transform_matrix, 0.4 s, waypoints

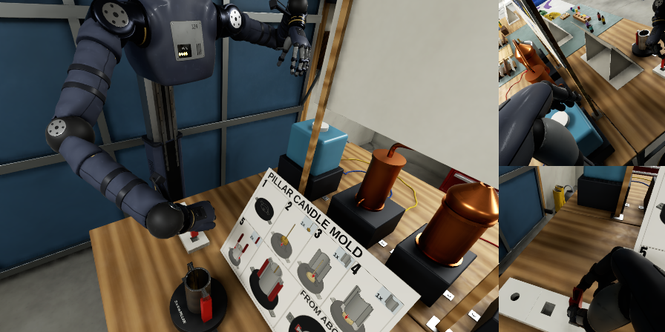R 433 -268 960, -52 16 -84, 28 96 0, 8, tips 15 29 124, 16 60 125, 7 44 67, -10 40 59, -21 40 53. L 360 241 1295, -13 -22 -97, -87 50 0, 96, tips 15 12 123, 21 -106 124, 4 -106 125, -13 -107 122, -28 -104 102. Base. Camera 860 -591 1511, -50 66 -56, 77 64 7
right matrix: -0.806 0.282 -0.521 0.433 0.235 0.959 0.155 -0.268 0.543 0.003 -0.839 0.960; gripper: 0.008; thumb: 0.015 0.029 0.124; index: 0.016 0.060 0.125; middle: 0.007 0.044 0.067; ring: -0.010 0.040 0.059; little: -0.021 0.040 0.053
left matrix: -0.481 -0.867 -0.129 0.360 -0.838 0.498 -0.225 0.241 0.259 0.000 -0.966 1.295; gripper: 0.096; thumb: 0.015 0.012 0.123; index: 0.021 -0.106 0.124; middle: 0.004 -0.106 0.125; ring: -0.013 -0.107 0.122; little: -0.028 -0.104 0.102
base: 0.000 0.000 0.000

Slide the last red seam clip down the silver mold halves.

right matrix: -0.804 0.283 -0.523 0.433 0.236 0.959 0.156 -0.268 0.546 0.003 -0.838 0.974; gripper: 0.000; thumb: 0.016 0.038 0.122; index: 0.017 0.052 0.123; middle: 0.007 0.044 0.064; ring: -0.010 0.041 0.057; little: -0.021 0.041 0.051
left matrix: -0.478 -0.869 -0.129 0.360 -0.841 0.495 -0.220 0.241 0.255 0.003 -0.967 1.295
